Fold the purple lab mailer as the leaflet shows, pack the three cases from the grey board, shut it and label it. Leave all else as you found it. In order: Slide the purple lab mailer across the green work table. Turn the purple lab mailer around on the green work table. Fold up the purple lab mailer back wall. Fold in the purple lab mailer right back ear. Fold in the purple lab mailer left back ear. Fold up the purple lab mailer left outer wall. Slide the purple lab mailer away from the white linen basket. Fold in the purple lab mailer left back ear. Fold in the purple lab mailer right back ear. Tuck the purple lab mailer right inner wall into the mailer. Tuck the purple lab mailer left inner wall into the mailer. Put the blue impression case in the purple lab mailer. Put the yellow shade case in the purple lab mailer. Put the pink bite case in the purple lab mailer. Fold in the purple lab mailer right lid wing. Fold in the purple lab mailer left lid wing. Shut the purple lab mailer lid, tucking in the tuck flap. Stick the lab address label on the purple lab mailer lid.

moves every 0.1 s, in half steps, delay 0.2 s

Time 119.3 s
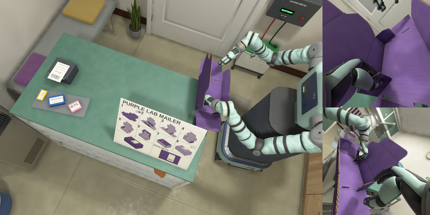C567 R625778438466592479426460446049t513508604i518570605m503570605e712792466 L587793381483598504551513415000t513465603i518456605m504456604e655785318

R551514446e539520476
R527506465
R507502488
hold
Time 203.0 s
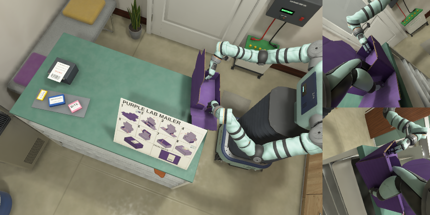C567 R593799430456590499489494401003t514532603i517548604m503549604e681780457 L595791371486599501509503400002t513468604i518454606m504455606e652782309

Lt501494498i500506498m500504498
Lt502482491i499514493m500509496
Lt504471483i498522488m501513494
Lt504469481i497523486m501513493
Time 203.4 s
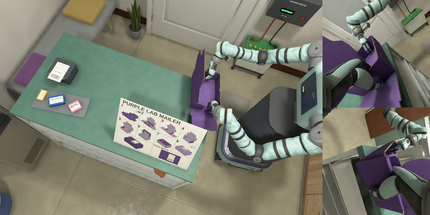C567 R593799430456590499489494401003t514532603i517548604m503549604e681780457 L595791370486599501509503400000t513467604i518455606m503455605e652782309

L501498498500504500500i497522487m502512494
L501500504497516501500
L501506509496526501500t504470482
L502508511496532501500
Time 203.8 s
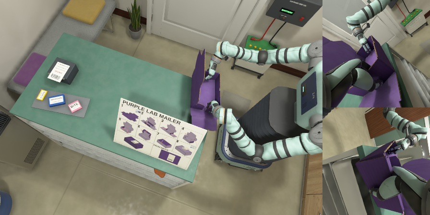C567 R593799430456590499489494401003t514532603i517548604m503549604e681780457 L595791371486599501506502400000t513466603i518456605m503457605e651782309

L503506514496534501500
L502508513496528501500
L500510511497522501500
L500512506498516499500
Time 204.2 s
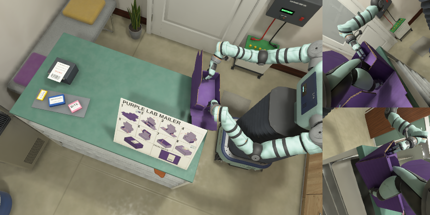C567 R593799430456590500489494401003t513532603i517548604m503549604e681780457 L595793373486599501482499402000t513466604i518456605m503457605e647778311

L499514504498508499500
L497516503
L497514501499502502500
hold
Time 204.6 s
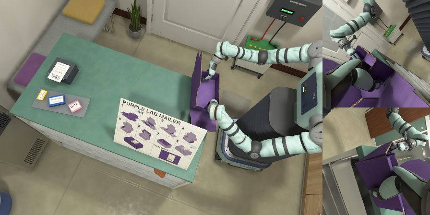C567 R593799429457590500488495401003t513532603i517547604m503549604e681779457 L595796375486599502472498404000t513466604i518457605m503457605e647777313

L499504502
hold
hold
R501512503t503527485i499484492
